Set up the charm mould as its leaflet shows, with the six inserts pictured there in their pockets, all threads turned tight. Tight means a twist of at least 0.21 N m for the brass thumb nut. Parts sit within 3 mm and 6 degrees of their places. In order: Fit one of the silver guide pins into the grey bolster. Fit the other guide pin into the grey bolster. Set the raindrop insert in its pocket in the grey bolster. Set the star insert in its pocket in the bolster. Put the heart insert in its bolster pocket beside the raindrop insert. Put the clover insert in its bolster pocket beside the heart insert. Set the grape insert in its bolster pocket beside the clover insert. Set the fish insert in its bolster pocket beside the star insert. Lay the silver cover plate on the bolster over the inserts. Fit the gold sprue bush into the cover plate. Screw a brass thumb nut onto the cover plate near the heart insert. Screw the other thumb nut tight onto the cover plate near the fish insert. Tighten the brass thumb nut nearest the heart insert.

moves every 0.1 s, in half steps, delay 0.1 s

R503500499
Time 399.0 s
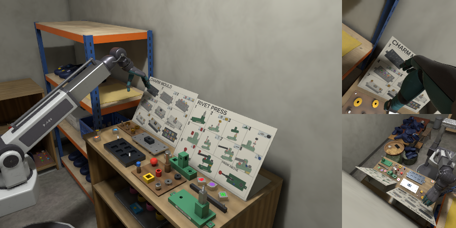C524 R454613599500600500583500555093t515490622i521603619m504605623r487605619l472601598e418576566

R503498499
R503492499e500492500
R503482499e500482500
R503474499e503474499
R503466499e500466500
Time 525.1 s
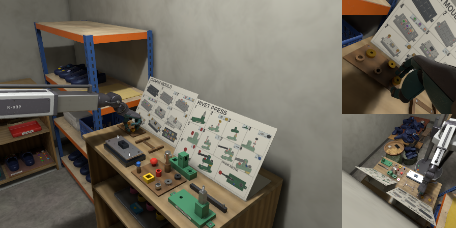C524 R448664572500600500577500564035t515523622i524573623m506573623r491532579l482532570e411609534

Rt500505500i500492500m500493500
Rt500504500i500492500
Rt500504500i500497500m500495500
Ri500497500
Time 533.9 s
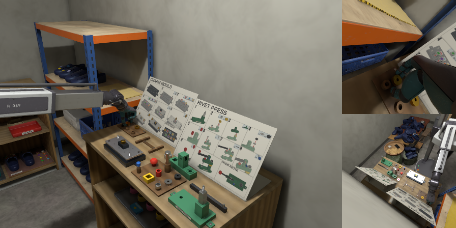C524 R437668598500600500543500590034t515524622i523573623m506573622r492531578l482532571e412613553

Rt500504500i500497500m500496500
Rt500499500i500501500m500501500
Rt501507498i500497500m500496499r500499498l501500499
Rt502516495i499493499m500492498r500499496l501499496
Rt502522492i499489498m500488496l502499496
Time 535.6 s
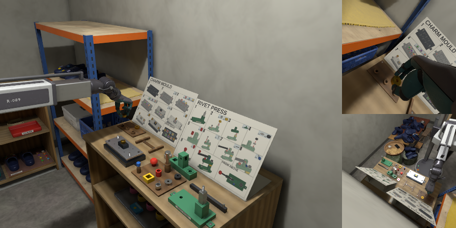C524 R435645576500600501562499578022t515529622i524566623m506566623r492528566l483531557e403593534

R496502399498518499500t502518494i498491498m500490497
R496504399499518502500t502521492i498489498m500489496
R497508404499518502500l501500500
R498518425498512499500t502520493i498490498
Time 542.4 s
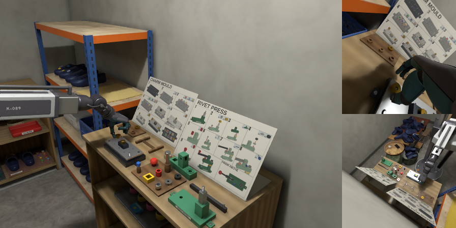C524 R436658549500600500577500564052t511509623i523576623m506576623r491532578l482533570e398604512

R533502522t505510498
R538502507t499512498
R539500486t495511498
R527500469t491508499
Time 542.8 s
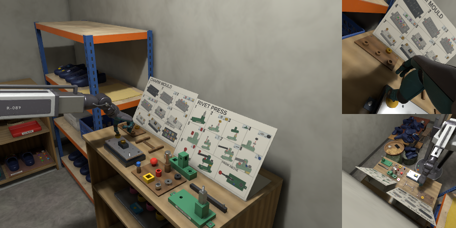C524 R441658552500600500577500564042t526519621i523576623m506576623r491532578l482533570e402604516

R507502460
R486502466t491497501
R474502478t492493502
R471502492t495490502
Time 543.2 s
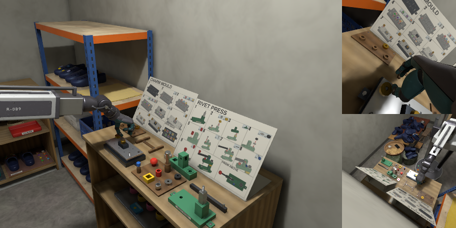C524 R442658545500600500577500564031t514529619i523576623m506576623r491532578l482533570e403604510

R473502505t499488502
R479502518t503489502
R487502525t506493502
R497502527t509498501
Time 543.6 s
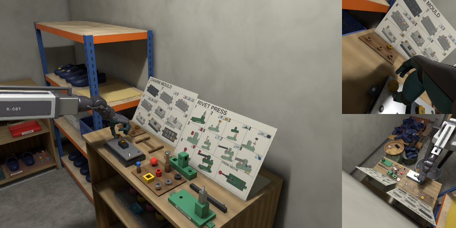C524 R436659546500600500577500564046t507515622i523576623m506576623r491532578l482533570e398604510

R507502528t510502501
R520502528t510506500
R532502524t506510499
R538502507t500513498
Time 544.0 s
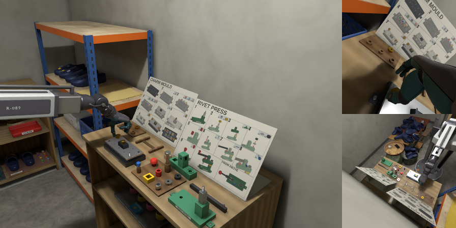C524 R438659551500600500577500564052t521508623i523576623m506576623r491532578l482533570e399604514

R539500486t496514498
R527500469t491511498
R507502460t489503499
R486502466t490498500
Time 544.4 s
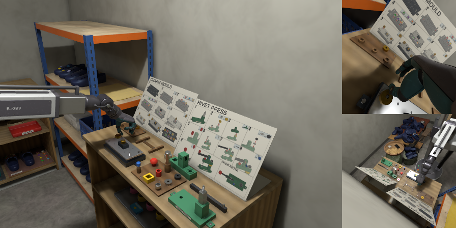C524 R444659548500600500577500564033t521528620i523576623m506576623r491532578l482533570e405604513

R474502478t492493501
R475502487t496490502
R486502491t499488503
R496500494t502489503
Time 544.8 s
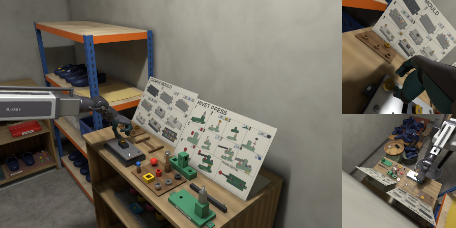C524 R439659543500600500577500564036t510525620i523576623m506576623r491532578l482533570e400604508

Rt503493502
Rt503499500
Rt503502500
hold
hold
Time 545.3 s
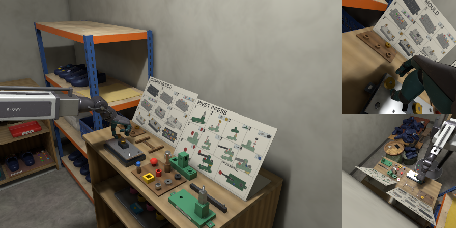C524 R439659543500600500577500564043t514518622i523576623m506576623r491532578l482533570e400604507

R492502510
R485502520
R487502525
R495502526t504503499
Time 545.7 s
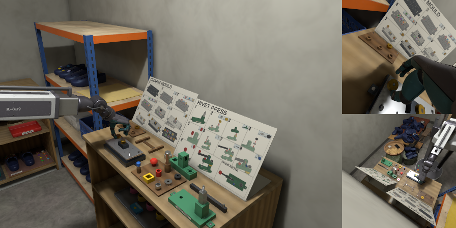C524 R436659546500600500577500564045t511515622i523576623m506576623r491532578l482533570e398604509

R505500527t506507499
R512500527t506510499
R512502519t503513498
Rt499513498
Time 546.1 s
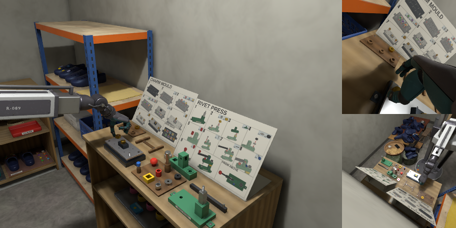C524 R437659551500600500577500564047t520514622i523576623m506576623r491532578l482533570e399604514

Rt497512498
R504500499t495510498
hold
Rt493505499
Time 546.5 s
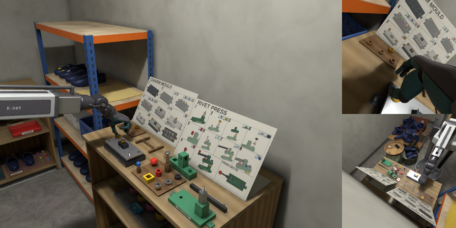C524 R437659551500600500577500564037t520523621i523576623m506576623r491532578l482533570e399604515

Rt493502499
Rt492500500
Rt492499500
R506496502t491499500i500499500m500499500
R509492511t491499500
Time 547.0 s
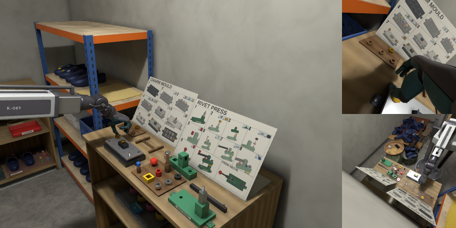C524 R437659552500600500577500564036t519524621i523576623m506576623r491532578l482533570e399604515

R511482518t491499500
R511466518t493499500
R516462529t499498500
R528474554t504497501
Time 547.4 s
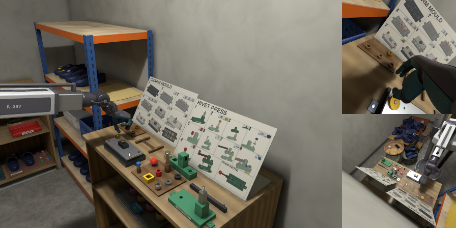C524 R438655555500600500577500564037t509523621i523575623m506575623r491532578l482533570e400601518

R540488579t505498501
R546498588t504499500
R546506588t502500500
R541518584
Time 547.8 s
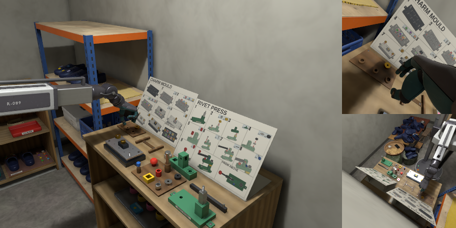C524 R446651570500600500577500564039t514520622i523575623m506575623r491532578l482533570e409598533

R535532569
R522542541
R511540517
R503522503
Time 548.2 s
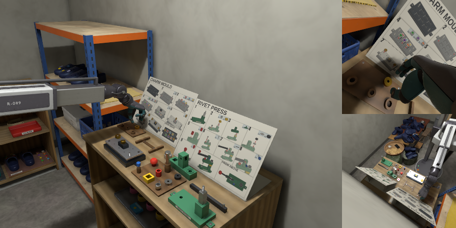C524 R453657585500600500577500564039t515520622i523575623m506575623r491532578l482533570e417604547

hold
hold
hold
hold
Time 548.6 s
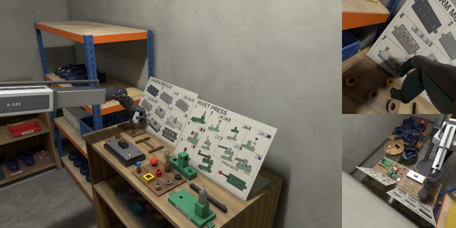C524 R453660586500600500577500564039t515520622i523575623m506575623r491532578l482533570e417606547

R497516503
R492530506
R495534502
R498528499
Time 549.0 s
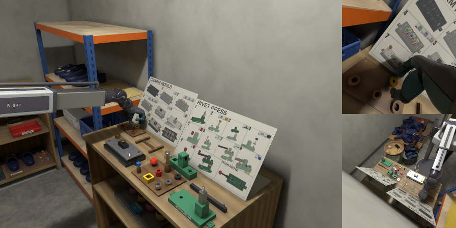C524 R452664587500600500577500564039t515520622i523575623m506575623r491532578l482533570e416609548

R500516500
hold
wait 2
Rt500503500i500497500m500497500
Rt500505500i500496500m500495500
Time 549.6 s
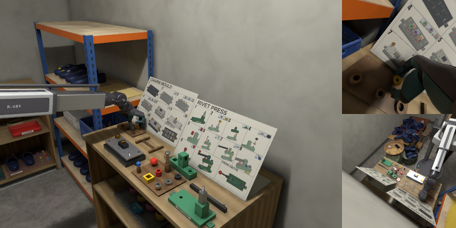C524 R452668587500600500577500564039t515520622i523575623m506575623r491532578l482533570e416613548

R503500499i500496500
Rt500504500i500496500m500495500
Rt500504500i500496500m500495500
Rt500504500i500496500
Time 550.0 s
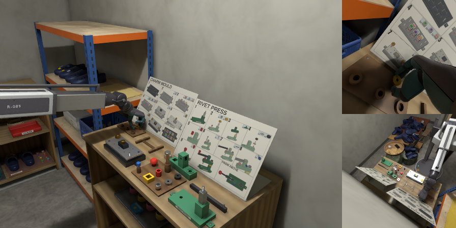C524 R452668587500600500577500564029t515525622i523570623m506569623r491532578l482533570e416613548

Ri500498500m500499500
Rt501509497i500496499m500496498r500499497l501499498
Rt502514495i499493498m500493497r500499496l501499496
Rr500499496l502499496
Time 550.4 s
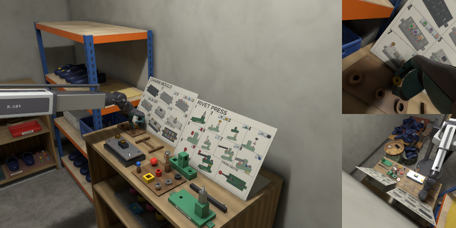C524 R452668587500600500577500564023t515528622i524567623m506566623r492532578l482532569e416613548

R501488498t501514496i499491499m499493498r500499496l502500496
R501468498500502500500m499492498r500499496l502500496
R502444494500508500500t501514495i499490498r500499496l501499496
R503420484500518500500r500499496l500499496
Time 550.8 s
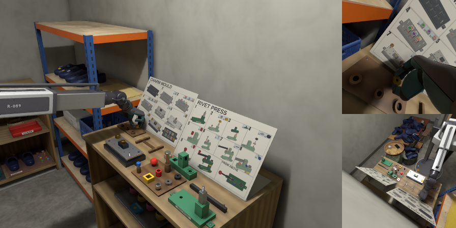C524 R452665587500600500577500564021t515530621i524567623m506565622r492530573l483532564e415610548

R503418461500524500500t501513496i499493498m500494498r500499496l500499496
R504432432500528500500t501513496m500495498r500499496
R506454409500528500500r500499496l500500498
R506478396500528500500r500500496l500501498
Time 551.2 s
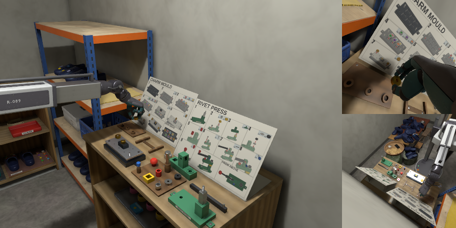C524 R452648578500600501587500550021t515529621i524566623m506565622r492529568l483530559e412596543

R505494392498530499500t502514496i499492499m500493498
R505500392497530501500t502515495i499491498r500500497
R505500392499528502500r500500497
R506500390500530500500t501512496i499493498m500494497
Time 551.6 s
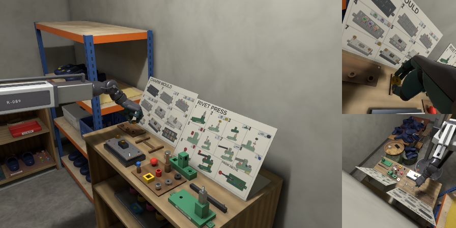C524 R453645555500600501596500529021t515530621i524566623m506565623r492529565l483531556e409593527

R506502390498530499500t501510497i499494499m500495498
R505502392497528501500
R505502392497528501500t501513496i499492498m500494498
R506502390498530499500t501512496i499492498
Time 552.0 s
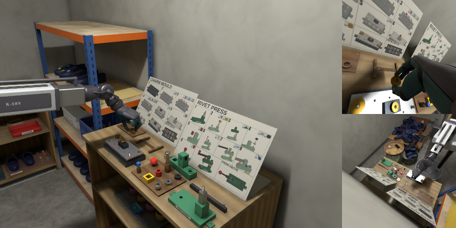C524 R454645532500600501600500508021t515529621i524567623m506565623r492529564l483531556e406593510

R507502393498530499500t501511497i499493499m500495498
R506506396497526501500t502512497m500494498
R504516419497518501500
R503530454498510499500t502511497m500495498
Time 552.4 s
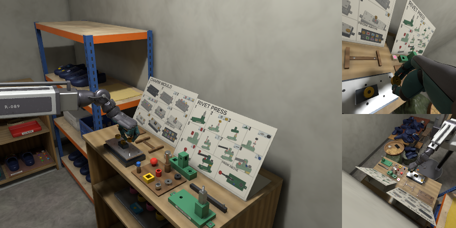C524 R455646508500600501599500487021t515529622i524566623m506565623r492529564l483531556e405593495

R502530482t501508498i499495499m500496499
R502516494t500506498i499496499m500498499r500501499l501500502
R503504499t500504499i499497499r500501501l501500503
R502500501t500503499i499498499m500499499r499501503l501500505
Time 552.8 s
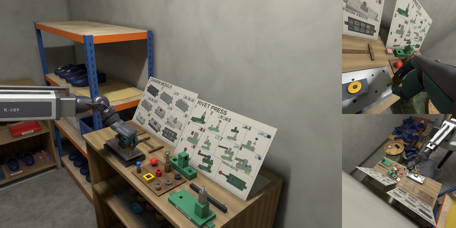C524 R455651502501600500598500482022t515529622i524566623m507565623r492529564l483531556e404597491

Rt501505499i499497500m500498500r499500503l500500506
Rt501510497i499495499m499496499r499500501l500500503
Rt502515495i499492498m499493498r500500497l501500500
Rt501512496i499493498m500495498l501500498
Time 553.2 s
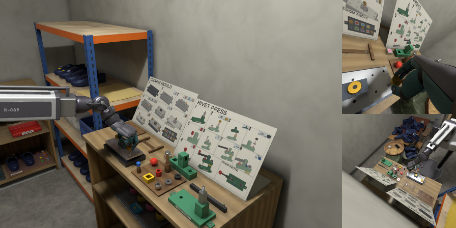C524 R455651502501600500598500482022t515529622i523567623m506565623r492529569l483531561e405597492

Rt501509498i499494499m500496499r500500496l501500498
Rr500500496
Rt501511497i499493499m500495498l500500499
R502502501t501510497i500494499
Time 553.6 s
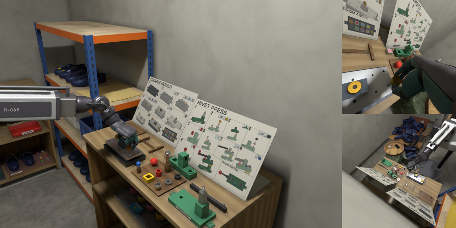C524 R455651502500600500598500482022t515529622i523567623m506565623r492529565l483531558e405597492

Rt501507498i500495499m500497499
Rt500505498i500496499m500499499l501500502
Rt500504499i499497499m500499500r500500501l501500503
Rr500500503l501500505
